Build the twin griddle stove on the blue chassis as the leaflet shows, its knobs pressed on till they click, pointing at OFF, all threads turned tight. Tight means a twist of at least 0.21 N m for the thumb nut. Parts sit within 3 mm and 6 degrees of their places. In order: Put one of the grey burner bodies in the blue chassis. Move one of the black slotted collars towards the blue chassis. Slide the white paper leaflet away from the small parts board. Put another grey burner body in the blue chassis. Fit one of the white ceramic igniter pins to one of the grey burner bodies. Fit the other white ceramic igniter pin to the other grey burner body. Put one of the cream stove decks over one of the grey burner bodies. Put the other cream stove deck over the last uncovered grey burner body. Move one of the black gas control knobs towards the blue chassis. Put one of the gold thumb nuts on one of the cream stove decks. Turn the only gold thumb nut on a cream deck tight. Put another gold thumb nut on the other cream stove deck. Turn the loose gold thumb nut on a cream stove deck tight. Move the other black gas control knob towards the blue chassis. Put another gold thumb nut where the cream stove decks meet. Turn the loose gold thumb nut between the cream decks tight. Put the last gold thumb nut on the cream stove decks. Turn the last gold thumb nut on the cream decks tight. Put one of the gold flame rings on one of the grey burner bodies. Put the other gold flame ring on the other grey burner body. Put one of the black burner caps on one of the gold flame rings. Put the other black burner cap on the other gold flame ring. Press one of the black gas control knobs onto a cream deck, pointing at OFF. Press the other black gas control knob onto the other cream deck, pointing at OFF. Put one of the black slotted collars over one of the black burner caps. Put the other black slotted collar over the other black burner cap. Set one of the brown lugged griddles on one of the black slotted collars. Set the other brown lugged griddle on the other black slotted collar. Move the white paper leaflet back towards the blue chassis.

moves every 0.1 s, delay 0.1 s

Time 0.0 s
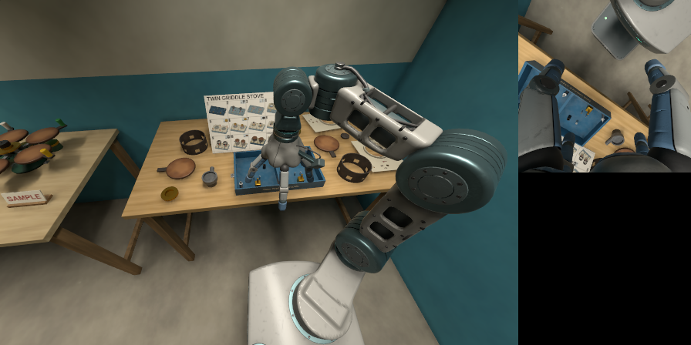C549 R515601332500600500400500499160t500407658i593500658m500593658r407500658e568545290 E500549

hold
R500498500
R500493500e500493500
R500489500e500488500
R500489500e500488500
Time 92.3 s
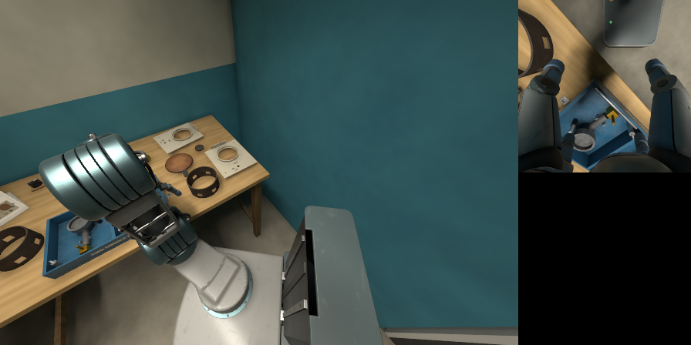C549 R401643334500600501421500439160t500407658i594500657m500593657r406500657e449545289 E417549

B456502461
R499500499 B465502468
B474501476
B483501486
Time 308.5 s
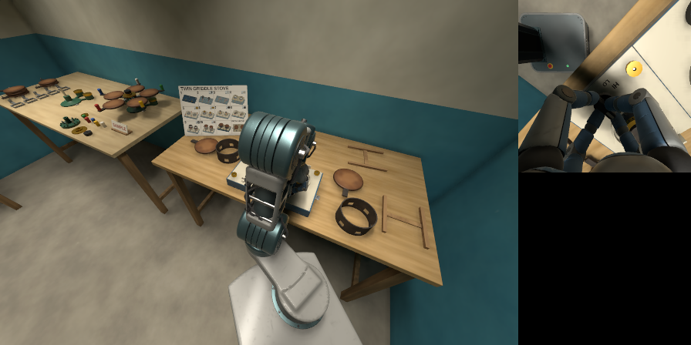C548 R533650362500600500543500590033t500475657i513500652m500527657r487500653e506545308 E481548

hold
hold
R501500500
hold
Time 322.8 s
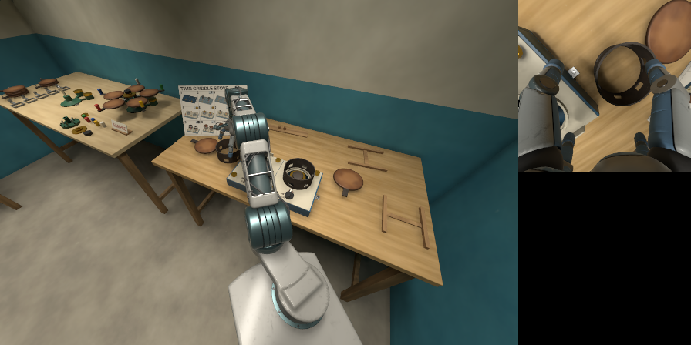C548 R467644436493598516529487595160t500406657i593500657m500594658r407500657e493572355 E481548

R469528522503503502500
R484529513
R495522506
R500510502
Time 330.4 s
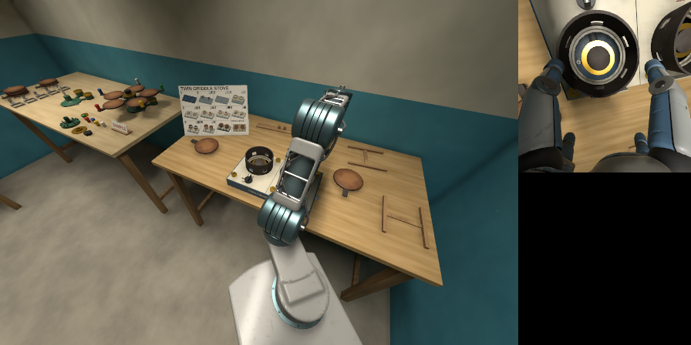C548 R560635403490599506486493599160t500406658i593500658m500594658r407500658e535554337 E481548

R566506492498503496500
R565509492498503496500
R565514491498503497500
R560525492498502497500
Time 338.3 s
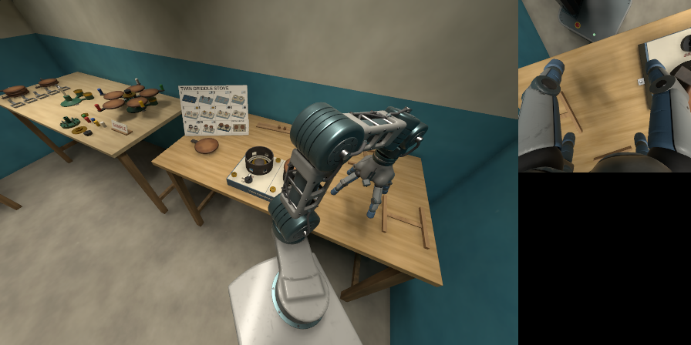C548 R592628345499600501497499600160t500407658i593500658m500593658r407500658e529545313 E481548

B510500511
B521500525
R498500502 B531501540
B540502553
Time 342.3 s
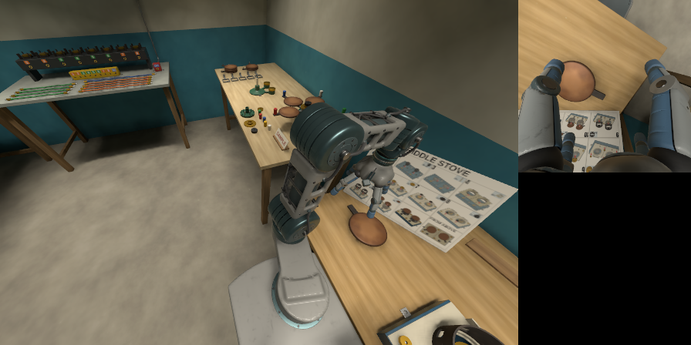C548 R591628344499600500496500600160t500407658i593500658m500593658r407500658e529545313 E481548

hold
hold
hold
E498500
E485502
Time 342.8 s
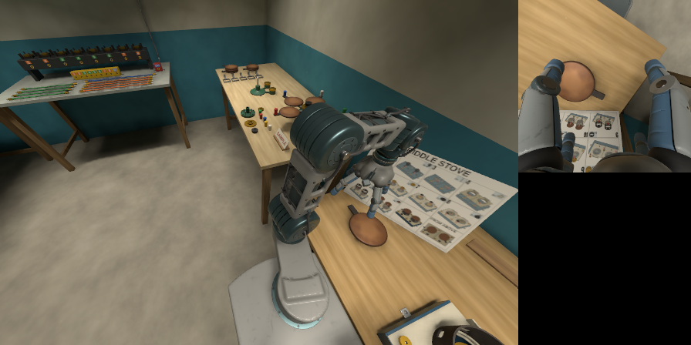C548 R591628345499600500496500600160t500407658i593500658m500593658r407500658e529545313 E481548

E460504
E428507
E397509
E371512
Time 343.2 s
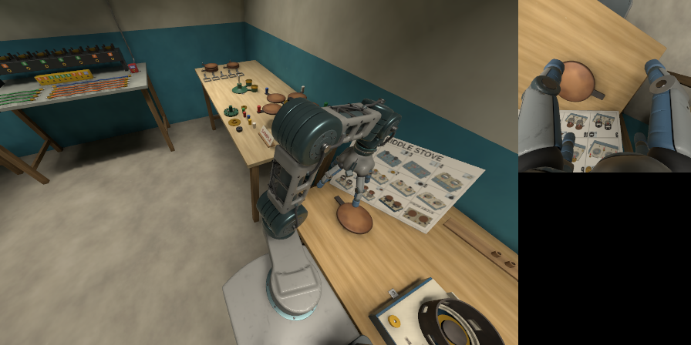C549 R567628360499600500477500597160t500407658i593500658m500593658r407500658e512545317 E470549

E354513
E347514
E350514
E364513
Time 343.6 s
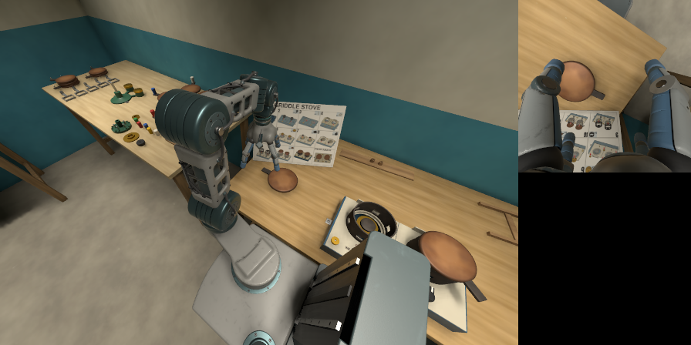C552 R477627375499600500424500565160t500407658i593500658m500593658r407500658e458544308 E434552

E387511
E419508
E453504
hold
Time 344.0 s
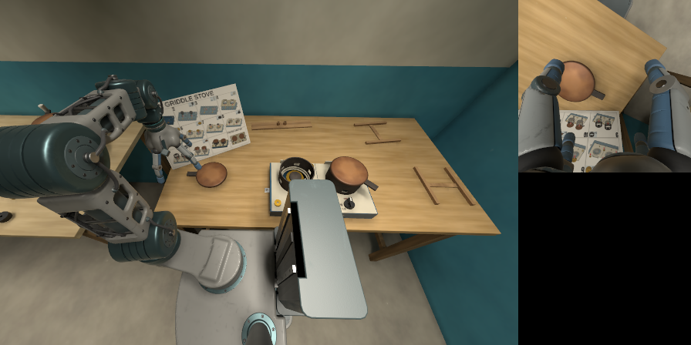C555 R416626352500600499404500526160t500407658i593500658m500593658r407500658e428543283 E409555

hold
hold
hold
hold
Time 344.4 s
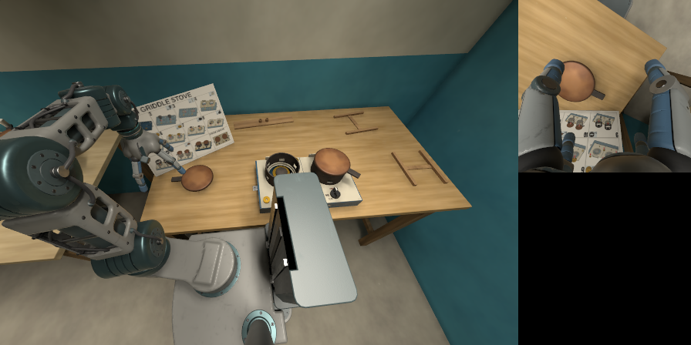C555 R407626345500600499402500519160t500407658i593500658m500593658r407500658e424543277 E404555

hold
R510508508500502500500
R520518517500504500500
R529529525500509500500
R533536529500514500500
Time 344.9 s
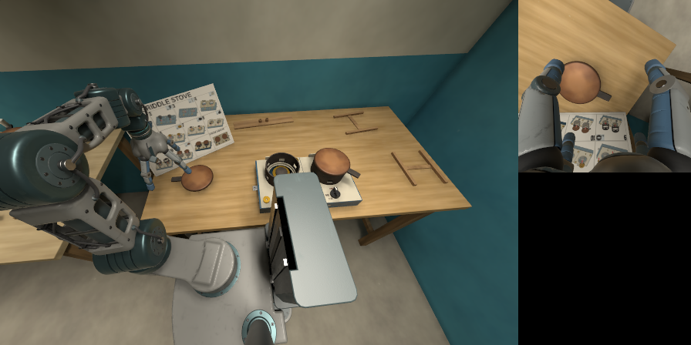C555 R414633351499600499403500525160t500407658i593500658m500593658r407500658e424543284 E404555

R533544527500518499500
R529549523501519499500
R519549516501515499500
R511545509501511500500
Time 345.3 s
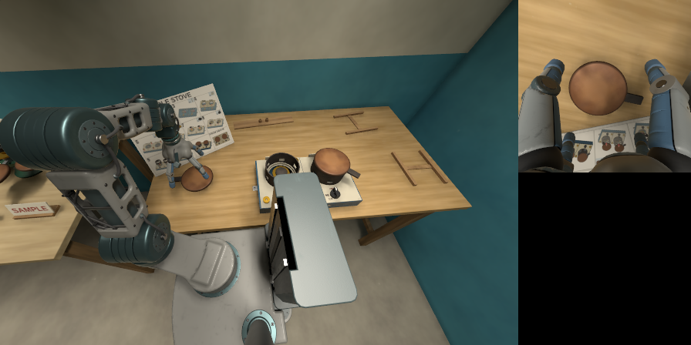C555 R425650360500600499411500546160t500407658i593500658m500593658r407500658e426546298 E404555

R505537504501506500500
R502528501501503500500
R500515499
hold
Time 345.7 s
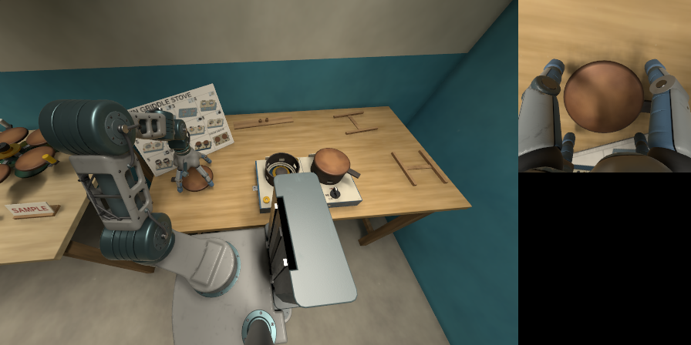C555 R427664362500600499415500553160t500407658i593500658m500593658r407500658e427550309 E404555

hold
hold
hold
R501506501t500512500i488500500m500488500r511500500
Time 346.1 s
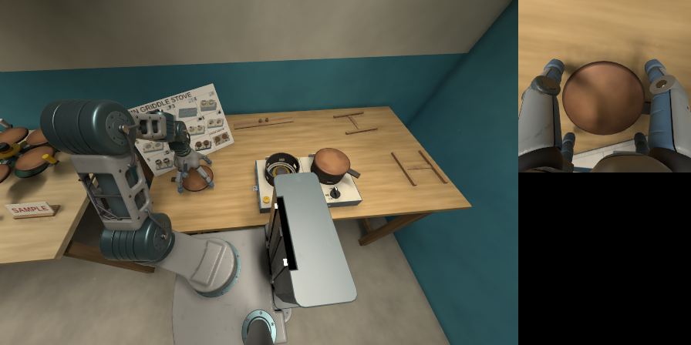C555 R427664362500600500415500553160t500407658i593500658m500593658r407500658e427550309 E404555

R502512501
R501512501t500510499i489500499m500490499r510500499
R500507500t500508499i492500499m500491499r509500499
R500503500t500506501i490500502m500491502r509500502
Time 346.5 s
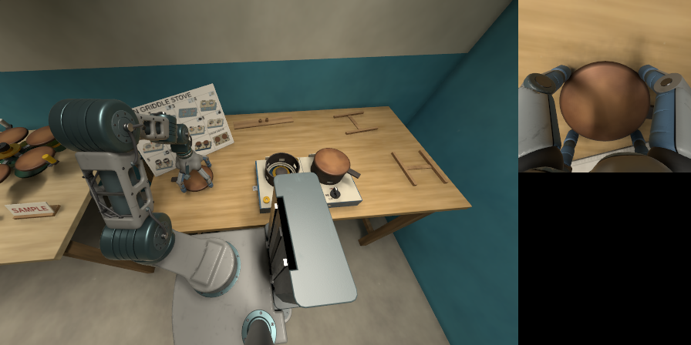C555 R428668362500600500415500553143t500419657i582500657m500581658r419500658e427551312 E404555

Rt500516503i473500504m500475504r525500504
Rt500527503i457500502m500458502r541500502
Rt500527502i456500501m500458501r541500501
Rt500527502r541500500
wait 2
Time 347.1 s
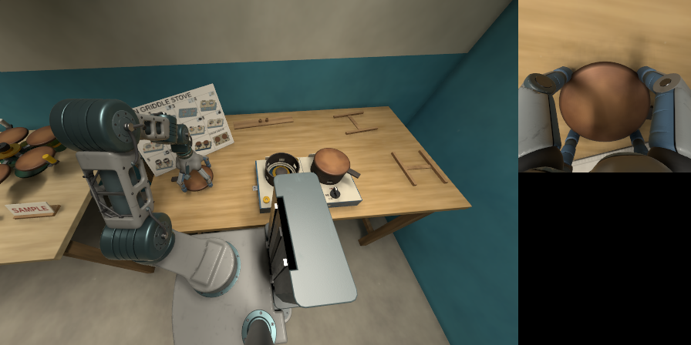C555 R428668363500600500415500553138t500421658i579500658m500579659r422500659e427551312 E404555

R501488500
R503473501500498500500
R509455502501496500500
R518444501500494500500
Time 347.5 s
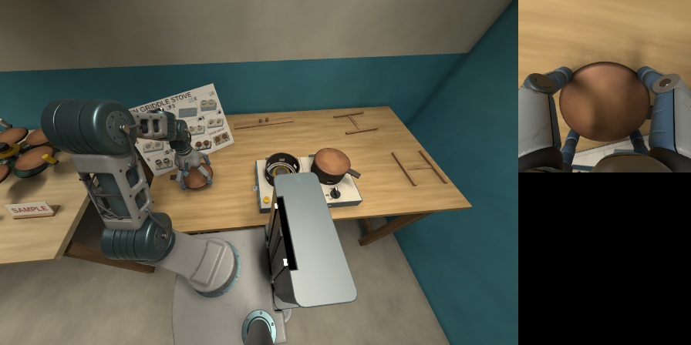C555 R429661362500600500414500551138t500421658i579500658m500579659r422500659e427550309 E404555

R532445503500491500500
R545452504500489500500
R555464504500487500500
R561474504500485500500
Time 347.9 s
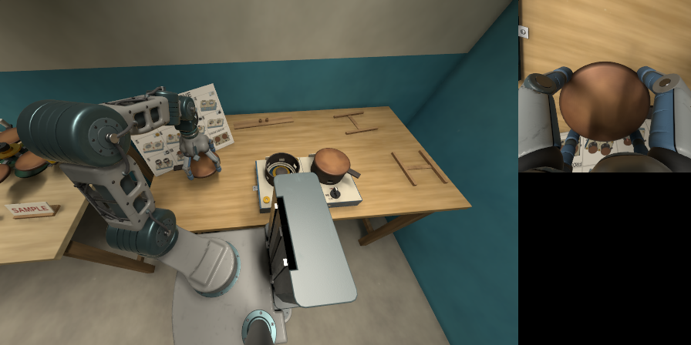C555 R446639364500600500407500537138t500421658i579500658m500579659r422500659e432544300 E404555

R565484503500483500500
R566488501500482500500
R566490498500481499500
R566490496500482499500
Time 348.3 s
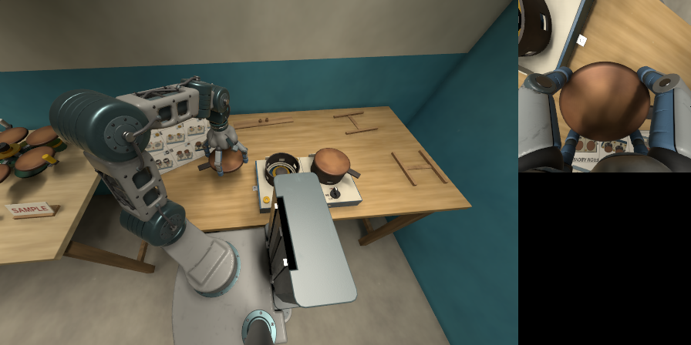C555 R473634365499600500401499511138t500421658i579500658m500579659r422500659e441544305 E404555

R565491494500483499500
R566491494500485499500
R565491493500487500500
R564493494500489500500
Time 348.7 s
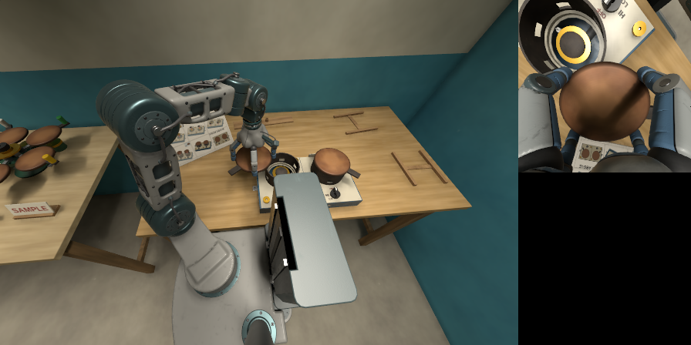C555 R501631362499600500401499488138t500421658i579500658m500579659r422500659e453545313 E404555

R559497494500492499500
R550502495500494499500
R533509496500496499500
R518514498
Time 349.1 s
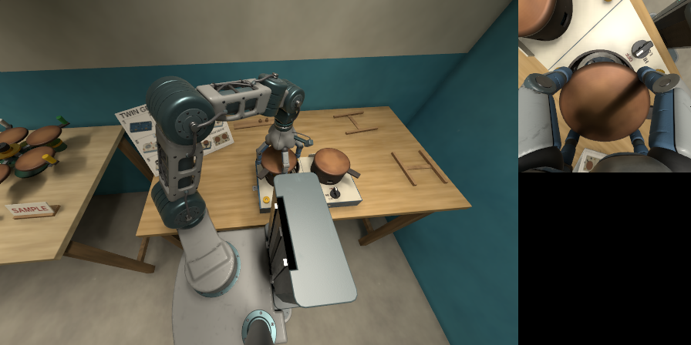C555 R521632360500600500402499479138t500421658i579500658m500579659r422500659e464547318 E404555

R506510499
hold
hold
R499498500
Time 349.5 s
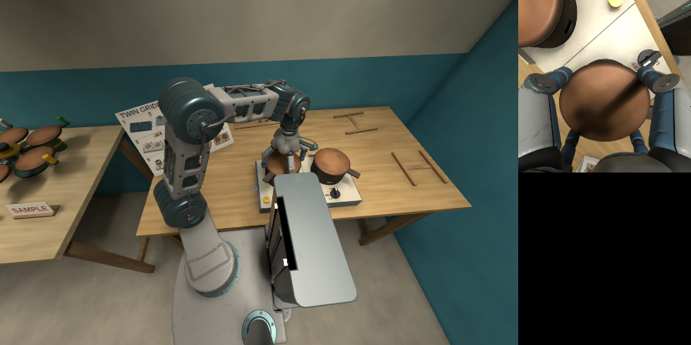C555 R524636360500600500402500478138t500421658i579500658m500579659r422500659e468549320 E404555

hold
hold
hold
R500498499
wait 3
R499498499500499500500
R500499499
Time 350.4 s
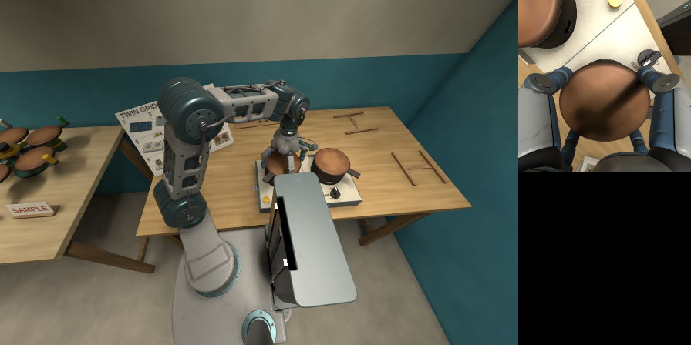C555 R524636360500600500402500478138t500421658i579500658m500579659r422500659e468549319 E404555

R500500499500499500500
R500502499t500527502i456500500m501459500r540500500
R500503499
R500503499m501459500
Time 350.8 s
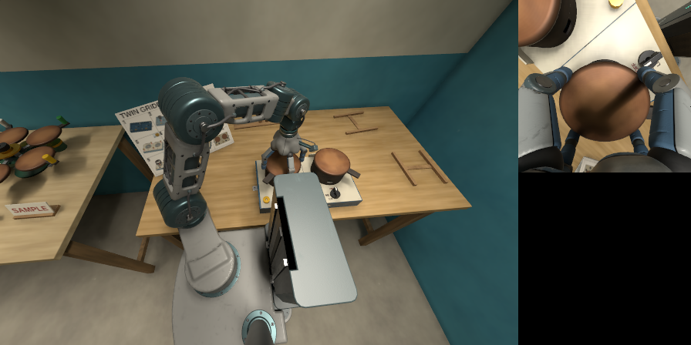C555 R524638360500600500403500477138t500421658i579500658m500579659r422500659e468549320 E404555

R500503500m501459500
R499503500m501459500
R499502500m501459500
Rm501459500
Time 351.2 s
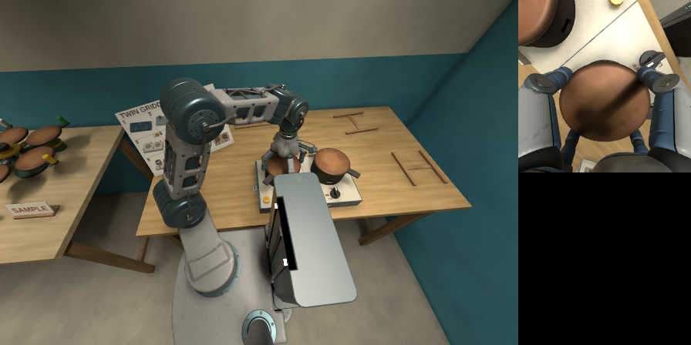C555 R524639360500600500403500477138t500421658i579500658m500579659r422500659e469549320 E404555

Rm501459500r539500500
Rt500528502m501460500
Rm501460500
R500503500t500521502i467500502m501469502r530500502
R500502500t500507501i489500502m500490502r510500502
Rt500499500i501500500m500501500r499500500
R500501500t500497500i503500500m500503500r497500500
R500500500t500495500i504500500m500504500r495500500
R500497500t500491500i508500500m500509500r491500500
R500493500m500507499r493500499
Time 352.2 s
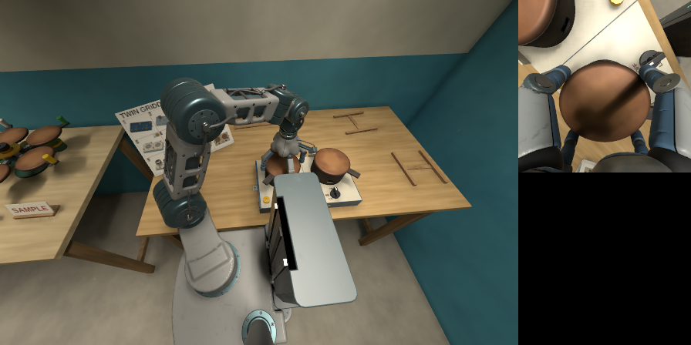C555 R524639360500600500403500477148t500416658i584500658m500583659r417500659e469549320 E404555

R500487499t500496500i504500500m500504499
R500484500m500501499
R500489500
hold
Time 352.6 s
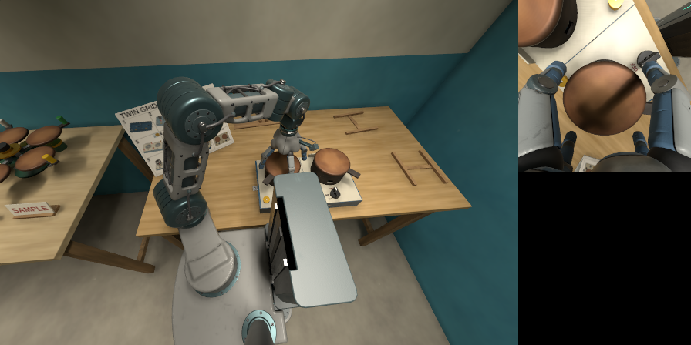C555 R524634360501600500403501477160t500410658i590500658m500589658r411500658e467548319 E404555

Rr499500500
hold
hold
R493491503t500511500i490500500m500488500r511500500
R484481508500501500500
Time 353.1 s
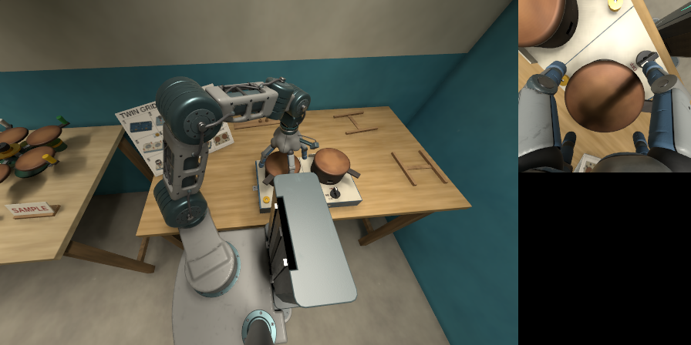C555 R523634360500600500403500477159t500411658i589500658m500589658r410500658e467548319 E404555

R469477516501502500500t500510499i490500499m500489499r511500499
R457478523502503500500t500510499i491500499m500490499r510500499
R448481527502504500500t500511500i490500500m500489500r511500500
R445483529502504500500t500512500i489500500m500488500r512500500
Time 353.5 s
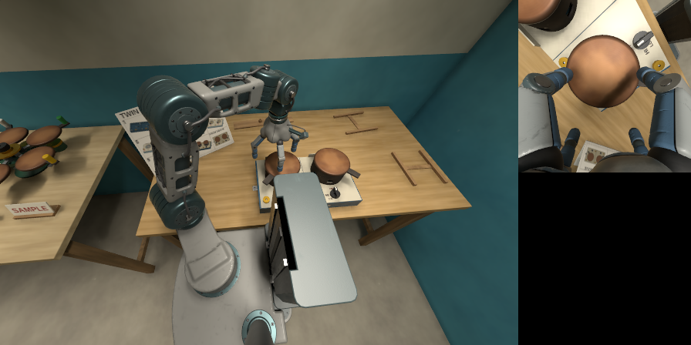C555 R512626366501600501402501479132t500424657i577500658m500575657r424500658e460546317 E404555

R444485529502505500500t500512500i489500500m500487500r512500500
R444485529503506500500t500512500i490500500m500488500r512500500
R443486529504507501500t500512500i489500500m500488500r512500500
R443486529505507502500t500512500i489500500m500488500r512500500
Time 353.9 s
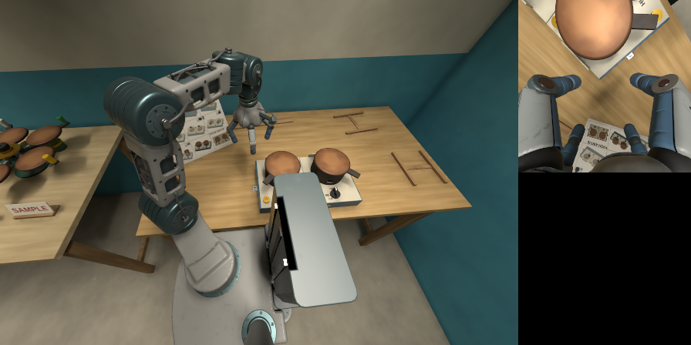C555 R489619378502600504401502487102t500439658i565500658m500561657r438500658e449545314 E404555

R444486529505508502500t500512500i489500500m500488500r512500500
R444486529505508503500t500512500i488500500m500488500r512500500
R443487530504508503500t500505500i488500500m500494500r511500500
R444487530504509504500t500505500i488500500m500495500r505500500
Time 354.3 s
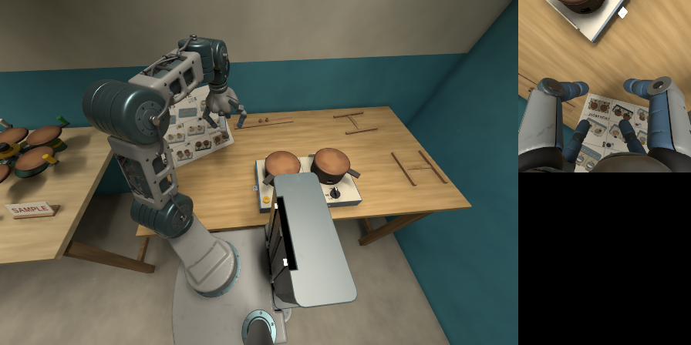C555 R465613390500599511400500498074t500455658i552500658m500547658r452500658e443546314 E404555

R444486530504508504500i494500500m500496500r505500500
R445486529504507504500t500503499i497500499m500497499r504500499
R444487529503507504500t500508498i489500497m500488497r513500497
R444487530503506504500t500501500i498500500m500499500r501500500
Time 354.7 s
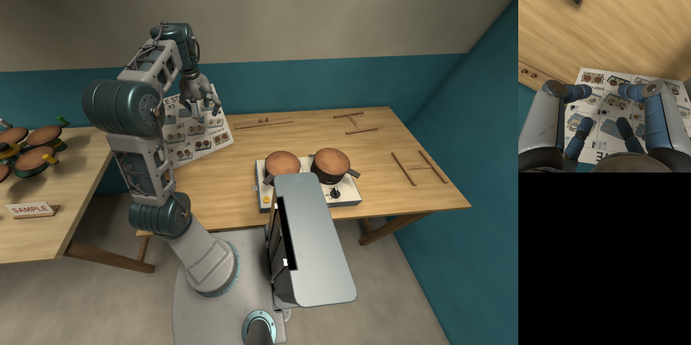C555 R438606404497599516401495511062t500460657i542500658m500541657r460500657e437549323 E404555

R445487530503505504500t500498501
R447488529502504504500i504500501
R458491523501503503500
R472495518501502503500
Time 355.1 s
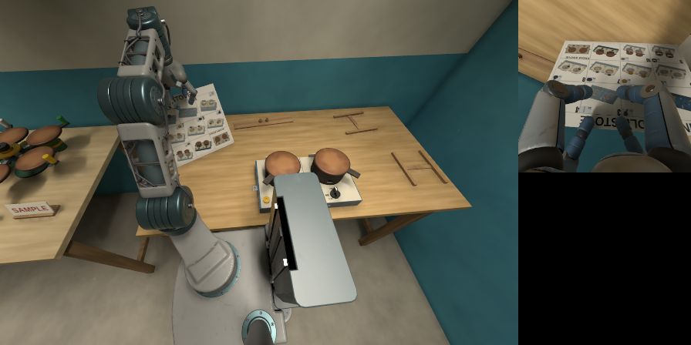C555 R414600416494598519402491518061t500460658i540500658m500540657r461500657e435554338 E404555

R479496513
R481498511501500502500e512509522
R482503510e506511517
R486506507500501502500e500509511
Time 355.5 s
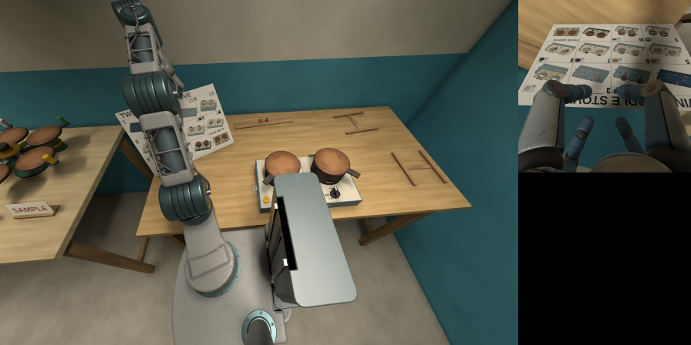C555 R405599421492598520403488520062t500460658i541500658m500540657r460500657e438559347 E404555

R491504503e499504504
Re500501500
hold
hold
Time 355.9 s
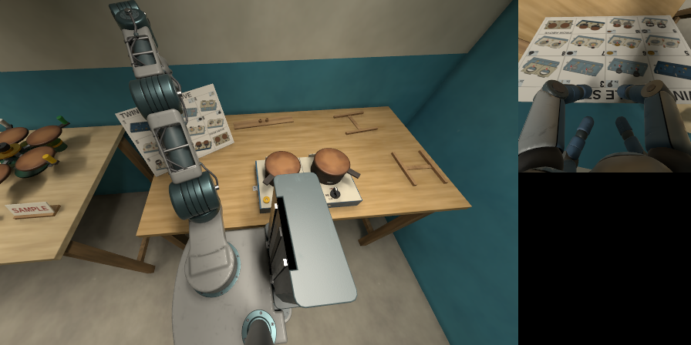C555 R402600423491598520403487520062t500460658i541500658m500540657r460500657e437560348 E404555

R500506501501499499500t500503500i497500500m500498500r502500500e493500498
R500513501t500505500i495500500m500495500r505500500e485504497
R499518499t500506500i495500500e483509497
R500518499t500506500i495500500m500495500r505500500
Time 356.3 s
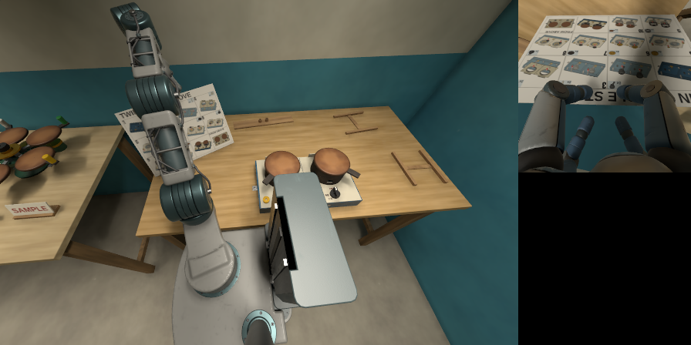C555 R402604423492598520403488519056t500463658i537500658m500538657r463500657e433562347 E404555

R503515499t500506500i495500500m500495500r505500500
R502511499t500506500i495500500m500495500r505500500
R501506500t500506500i495500500m500495500r505500500
Rt500506500i495500500m500495500r505500500
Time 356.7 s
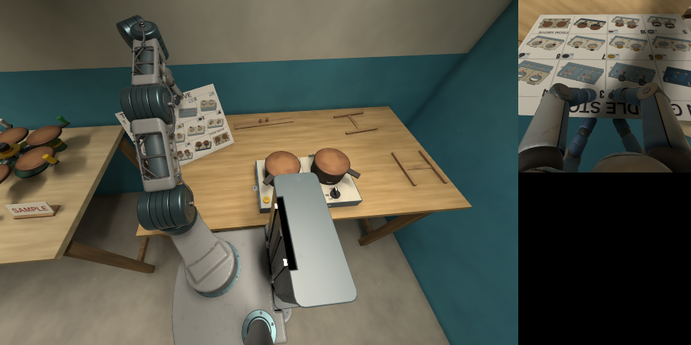C555 R402610422492597521403487519043t500471658i532500658m500532657r469500657e430566347 E404555

Rt500506500i495500500m500495500r505500500
Rt500501500i495500500m500495500r505500500
Ri495500500m500495500r505500500
Ri495500500m500495500r505500500
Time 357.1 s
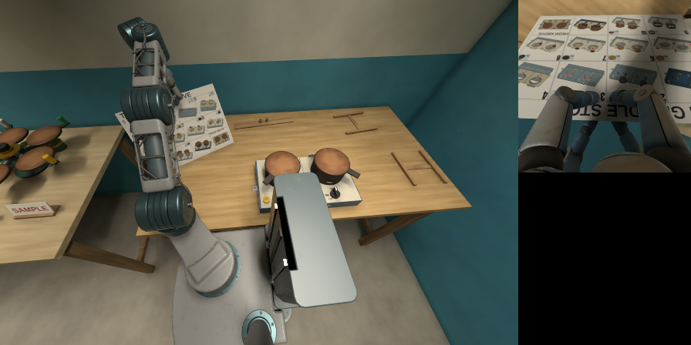C555 R402610423492598521403488520032t500475658i526500658m500526657r474500657e430566347 E404555

Ri500500499m500495500r505500500
R500500500i501500500m500495500r501500500
Rt500502499i497500499m500499499r502500499
Rt500506498i491500497m500494497r507500497
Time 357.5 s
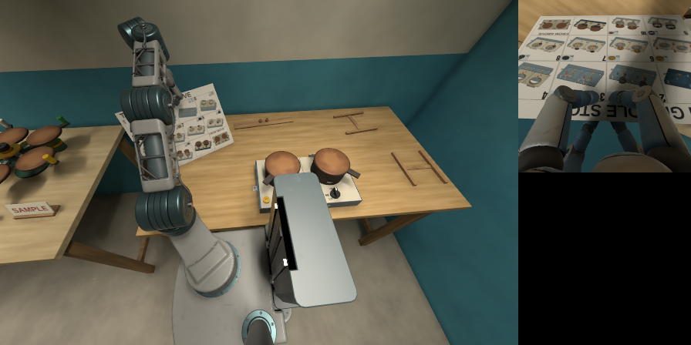C555 R402610423492598521403488519028t500474658i526500657m500522658r477500658e430566347 E404555

Rt500509496i485500494m500489494r513500494
Rt500510496i481500492m500485493r517500492
Rm500485493
Rr516500492
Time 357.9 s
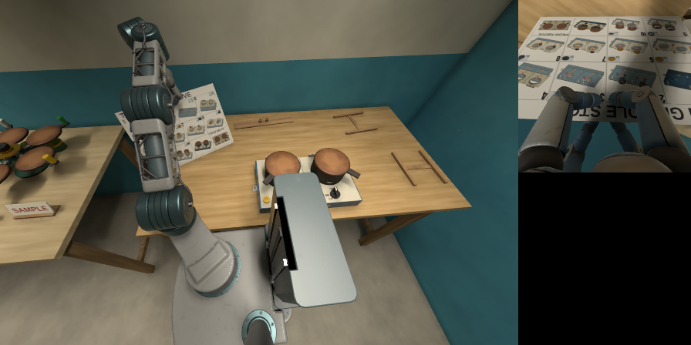C555 R402610422492598520403488519022t500479656i523500657m500520656r479500657e430566347 E404555

hold
hold
R503495495499500500500m500486493
R508491488497500499500
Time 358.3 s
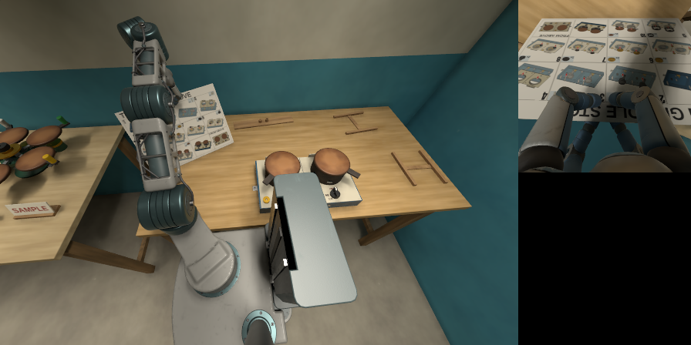C555 R402610422492598519403489520021t500480655i523500657m500520656r479500657e430565347 E404555

R511489484496500499500
R511488483495501498500
R512488484495500498500i488500494m500491496r509500495
R515488480494500498500r507500496e521485489
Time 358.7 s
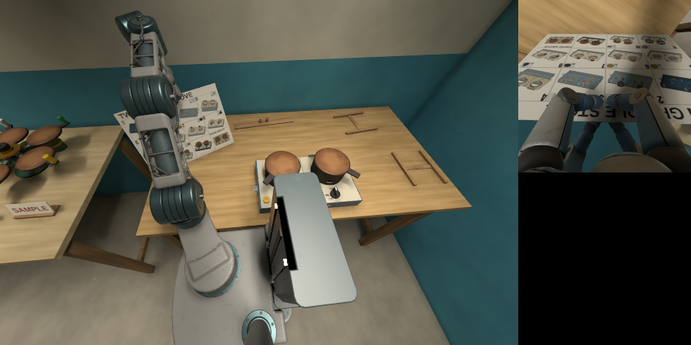C555 R407606415496599511402494521012t500484654i517500655m500514654r486500654e437557344 E404555

R519487470492500497500t500502499i492500496e519487486
R520484468492500497500m500494497e513489486
R512481479i495500497r505500498
R506482490t500502499
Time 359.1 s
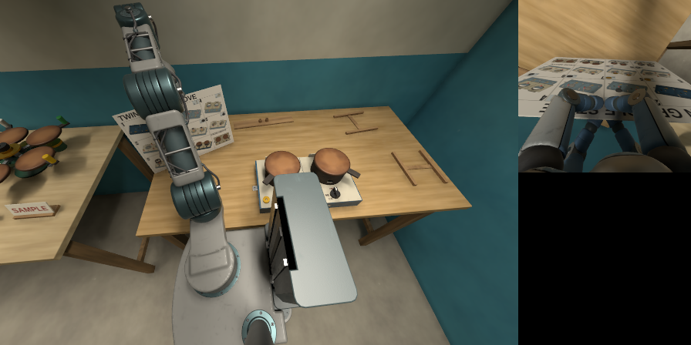C555 R414601405500600502402499521009t500484654i513500654m500513653r488500653e442552339 E404555

R506486497501501500500r503500499
R511491500501502500500
R518495501499503500500i496500498r504500498
R524498502498503500500
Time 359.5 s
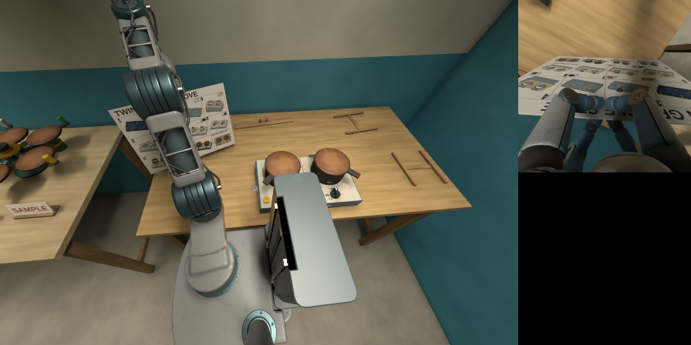C555 R417595402500600502402500522009t500485654i513500653m500513653r487500653e444551338 E404555

R531499502499504500500
R538499501500505500500m499495497
R544499501500506500500m499495497
R549499502500507500500t500504499i494500498m499493497r506500498
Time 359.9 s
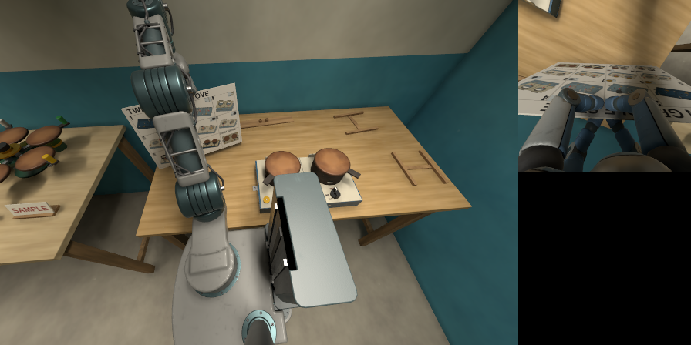C555 R432595403500600500404500528009t500485654i514500654m500513653r488500653e453549336 E404555

R553500503500507499500m499493497
R556499502500508499500m499493497
R558499502500508500500t500503498m499493496
R560499502500508500500i494499497m499492496
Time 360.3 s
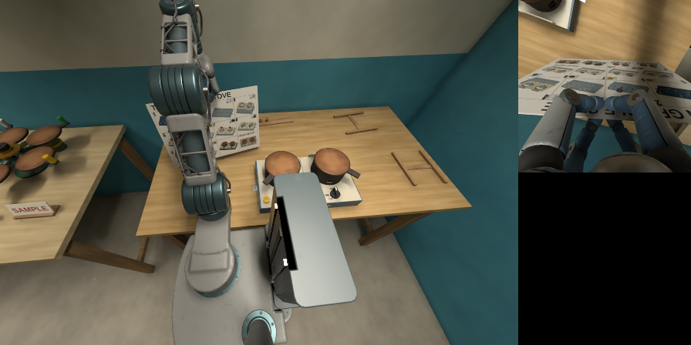C555 R454595404500600500408500539008t500486654i513500654m500513654r488500654e463548335 E404555

R561499502500508500500m499492496e530502503
R560499502500508500500m499492496e530503505
R558499502500508500500i494499497m499493496
R555499502500508499500i494499497m499493496
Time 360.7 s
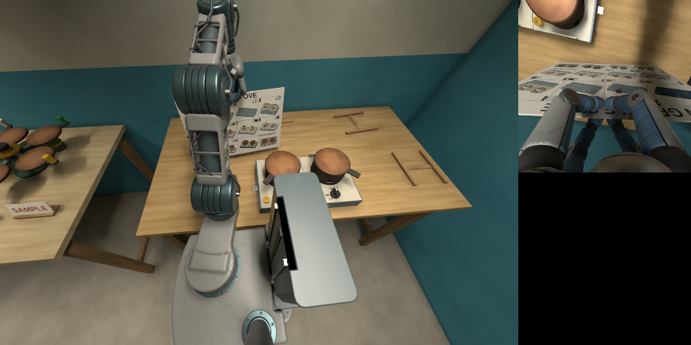C555 R480595406500600500413500549008t500486653i513500654m500512654r488500654e475549337 E404555

R552499502501507499500i494499497m499493496
R549499501502506499500i494499497m499493496r506499497
R543499500503506499500i494499497m499493496r506499497
R536499500504505499500i494499497m499493496r506499497
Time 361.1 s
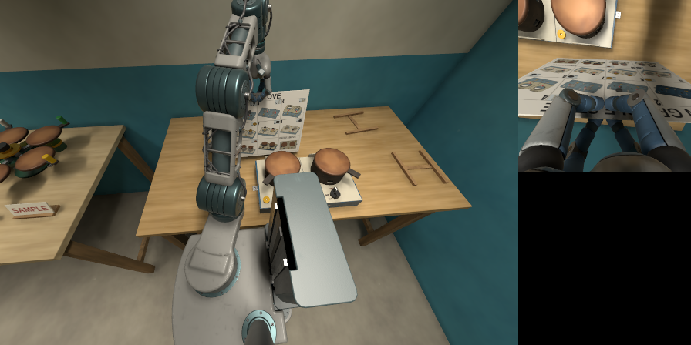C555 R501595407501600501418500558008t500486653i513500654m500513654r488500654e484551339 E404555

R530499500505504499500i494499497m499492496r506499497
R524500500504503498500i494499497m499492496r505499497
R516502500501502499500i494499497m499492496r505499497
R509507501499502500500i494499497m498492496r506499497
